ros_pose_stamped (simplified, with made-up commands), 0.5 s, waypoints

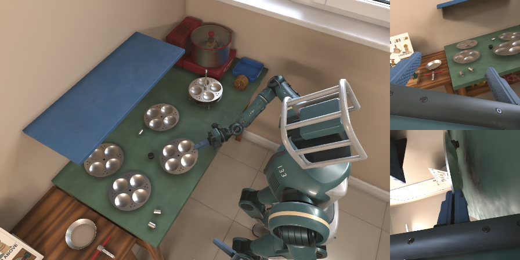R 470 -156 63, 78 60 -16, -13 -10 -99, 2. L 312 345 244, 90 -43 -7, -41 -80 -44, 110. Base. Camera 286 592 1242, 15 -58 -80, -97 -25 0
right_pose: {position: {x: 0.4703, y: -0.1556, z: 0.0635}, orientation: {x: -0.683, y: 0.339, z: -0.287, w: 0.580}}
right_gripper: {position: 0.0025}
left_pose: {position: {x: 0.3121, y: 0.3454, z: 0.2442}, orientation: {x: -0.659, y: 0.317, z: -0.682, w: 0.003}}
left_gripper: {position: 0.1100}
base: {forward: 0.0000, left: 0.0000, turn_left: 0.000}

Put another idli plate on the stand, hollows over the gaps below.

right_pose: {position: {x: 0.4752, y: -0.1750, z: 0.1135}, orientation: {x: -0.665, y: 0.361, z: -0.320, w: 0.570}}
right_gripper: {position: 0.0000}
left_pose: {position: {x: 0.3119, y: 0.3452, z: 0.2444}, orientation: {x: -0.659, y: 0.317, z: -0.682, w: 0.003}}
base: {forward: -0.0002, left: 0.0001, turn_left: 0.000}
